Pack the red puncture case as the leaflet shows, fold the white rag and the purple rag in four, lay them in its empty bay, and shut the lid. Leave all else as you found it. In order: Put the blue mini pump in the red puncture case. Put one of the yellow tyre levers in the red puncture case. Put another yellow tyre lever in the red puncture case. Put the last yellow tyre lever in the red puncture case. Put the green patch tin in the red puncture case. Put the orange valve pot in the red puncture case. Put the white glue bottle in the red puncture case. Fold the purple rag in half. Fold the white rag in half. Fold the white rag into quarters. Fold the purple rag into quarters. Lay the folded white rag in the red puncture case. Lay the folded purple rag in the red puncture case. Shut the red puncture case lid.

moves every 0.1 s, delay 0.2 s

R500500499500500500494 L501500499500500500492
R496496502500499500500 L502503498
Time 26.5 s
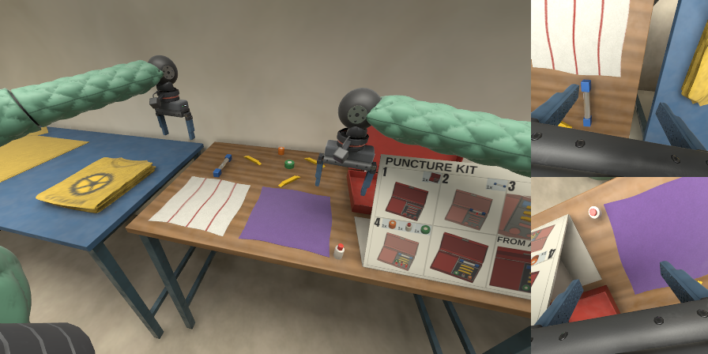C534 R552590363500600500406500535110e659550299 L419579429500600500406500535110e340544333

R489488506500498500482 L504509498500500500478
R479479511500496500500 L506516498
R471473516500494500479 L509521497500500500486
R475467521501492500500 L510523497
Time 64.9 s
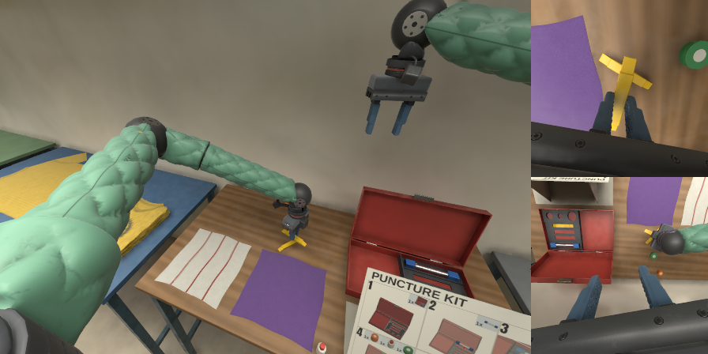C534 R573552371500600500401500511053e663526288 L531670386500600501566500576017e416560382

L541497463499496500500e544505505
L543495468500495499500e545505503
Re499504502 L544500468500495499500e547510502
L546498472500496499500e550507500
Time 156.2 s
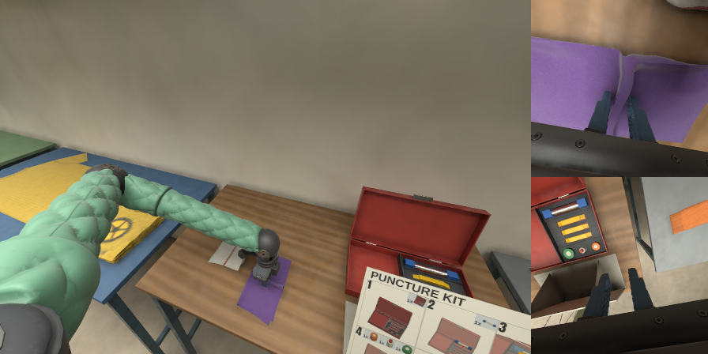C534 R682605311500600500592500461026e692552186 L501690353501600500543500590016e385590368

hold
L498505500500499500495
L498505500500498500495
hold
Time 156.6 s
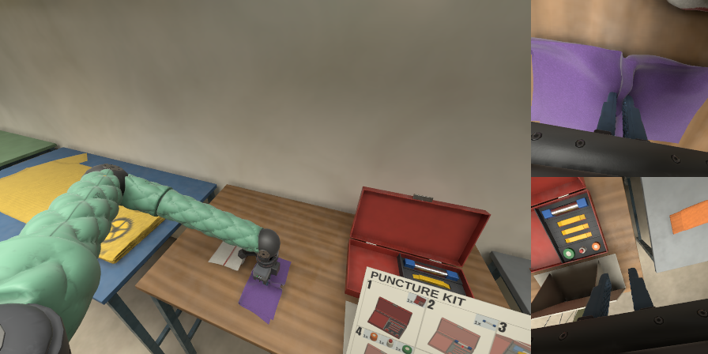C534 R682605311500600500592500461026e692552186 L501690353500600500542500591008e385590368

hold
L498504499500499500500
L498500499
L498497500
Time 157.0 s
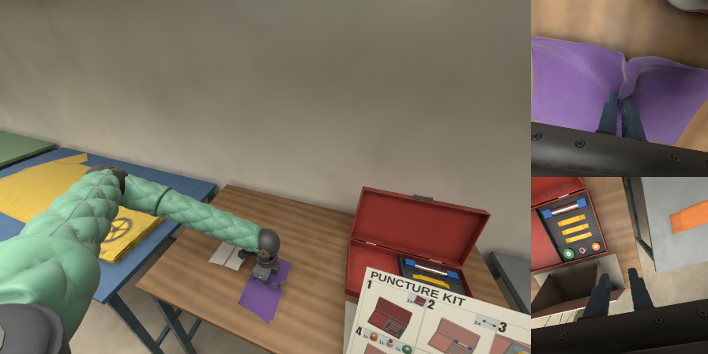C534 R682605311500600500592500461026e692552186 L501690353501600500540500592008e385590368

L499497500
hold
hold
hold
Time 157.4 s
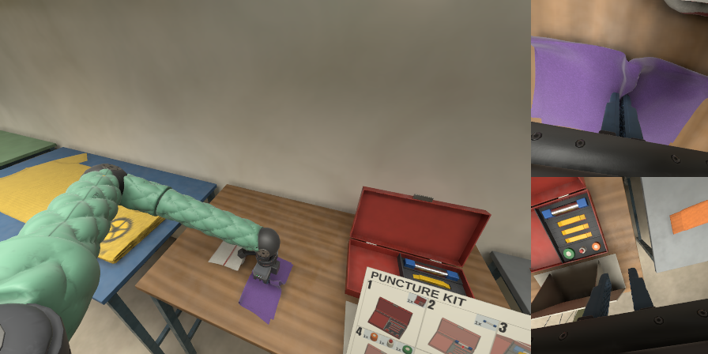C534 R682605311500600500592500461026e692552186 L501689353500600500539500592003e384590368

L497490495
L495479491
L494469487
L493462484e490482499
L492455482e490478499
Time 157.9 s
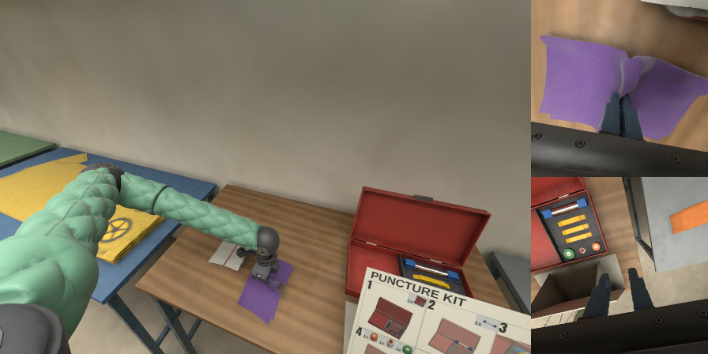C534 R682605311500600500592500461026e692552185 L500684351500600500539500592003e382588367

L492455482e492478499
L496464492e496483500
L501476504
L507494517
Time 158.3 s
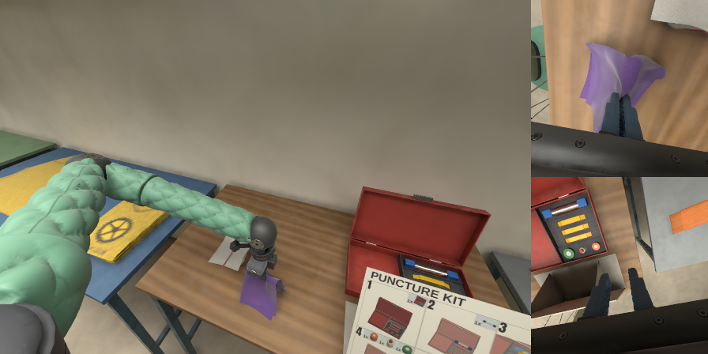C534 R682605311500600500592500461026e692552186 L497666344501600500539500592003e378579367

L511511525
L512517529
L511517529
L511518529
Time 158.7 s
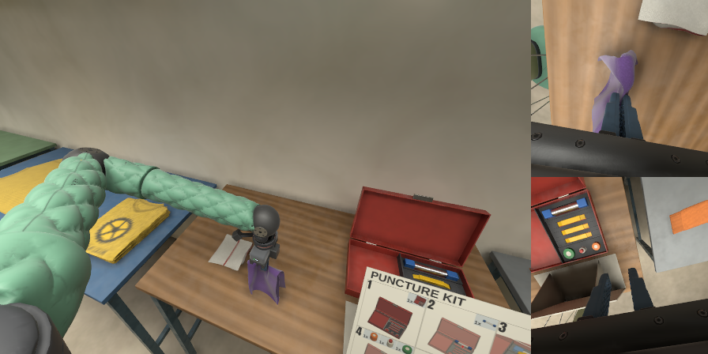C534 R682605311500600500592500461026e692552186 L500662350500600500539500592003e379577368

L511519529e516505507
L511520527501500500500
L511521527
L510523525
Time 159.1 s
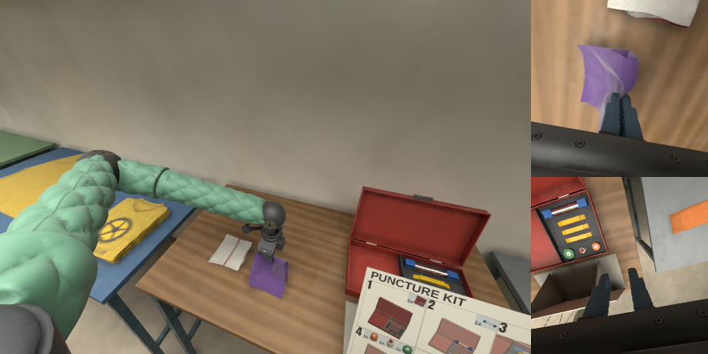C534 R682605311500600500592500461026e692552186 L506670363500600499539500592003e385579370

L509524523
L507524520
L507523518
L506521514e513507504
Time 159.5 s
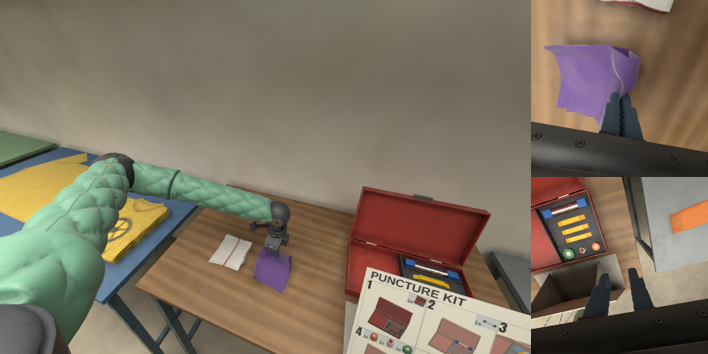C534 R682605311500600500592500461026e692552185 L510679374500600500539500592003e391584373

L504517511
L502509506
hold
hold
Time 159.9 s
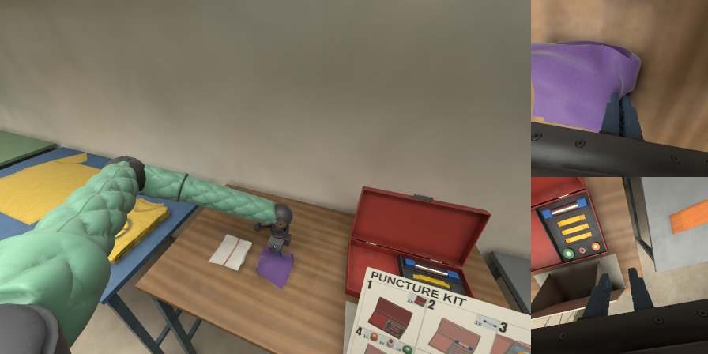C534 R682605311500600500592500461026e692552185 L513688381500600500539500592003e397587374

hold
L499500500500500500515
hold
hold
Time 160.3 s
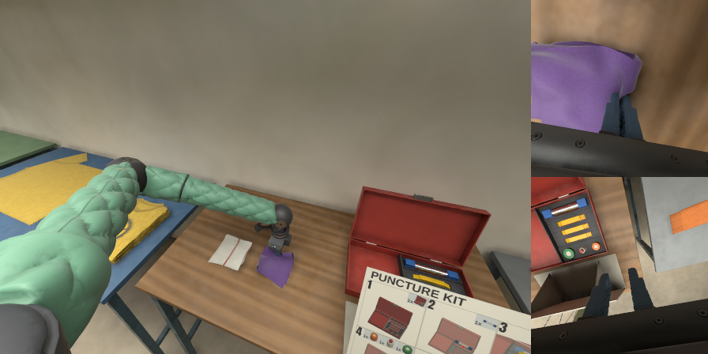C534 R682604311500600500592500461026e692552185 L513689382500600500539500592003e397587374

hold
hold
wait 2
L502495506
L505489513500500500504
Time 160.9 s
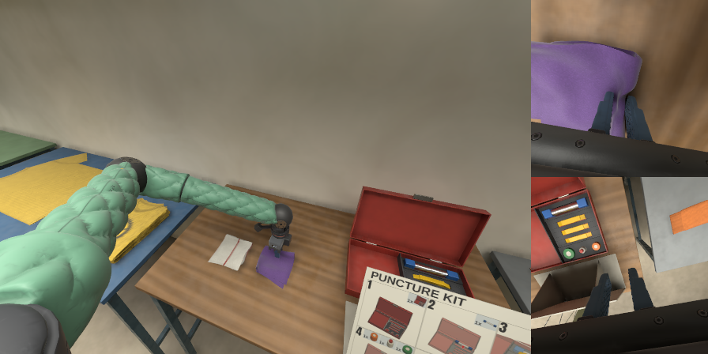C534 R682604311500600500592500461026e692552185 L513689382500600500539500592018e397587374

L504480512
L500473508500500500512
L484473506
L467480506500500500507e469486490
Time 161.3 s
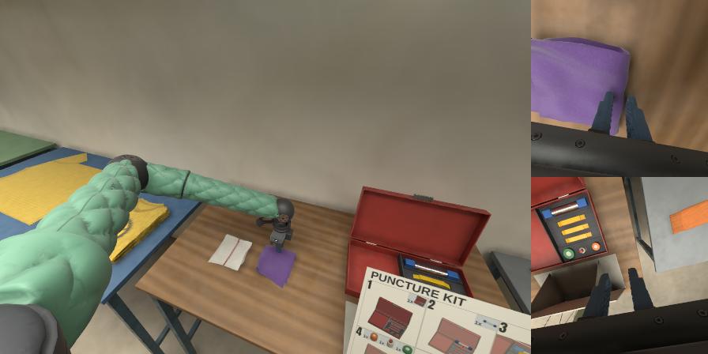C534 R682605311500600500592500461026e692552185 L515684386500600500539500592022e398585375

L455490506e461487485
L448497508500499500506e458490481
L445500508e457492478
L446501508500499500506e459492477
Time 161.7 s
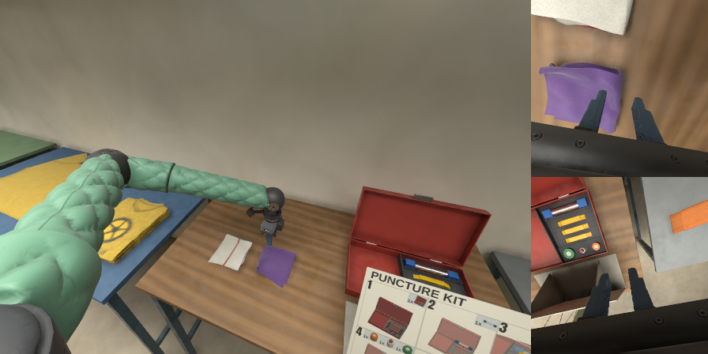C534 R682604311500600500592500461026e692552185 L503675389500600500539500592037e386579371

L450501507e465493478
L456501506
L465501505
L475501504
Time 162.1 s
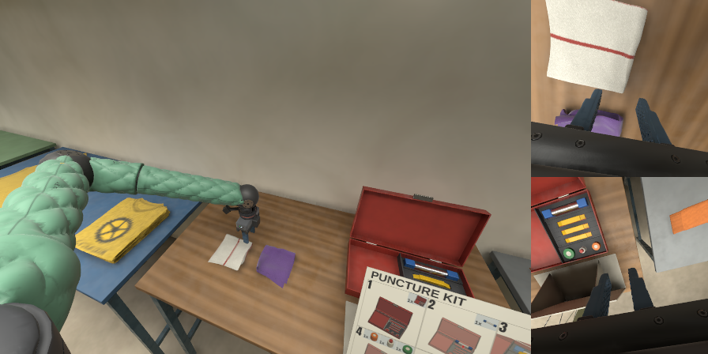C534 R682604311500600500592500461026e692552185 L481675392500600500538500592049e368575361

L487500502
L495500500500500500503
L500500499
hold
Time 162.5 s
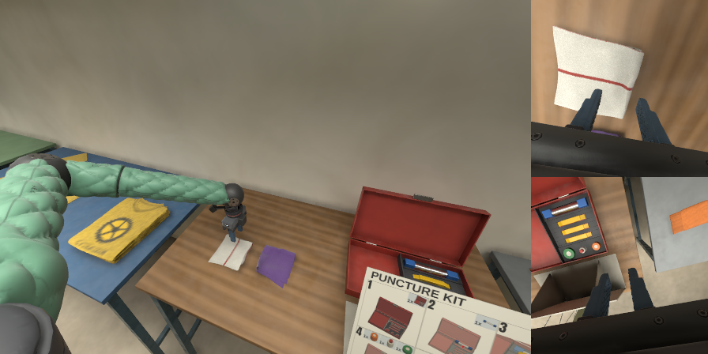C534 R682604311500600500592500461026e692552186 L470675394500600500538500592049e360574354

hold
hold
L501510501500501500500
L503520503500503500500
L504527504500505500500
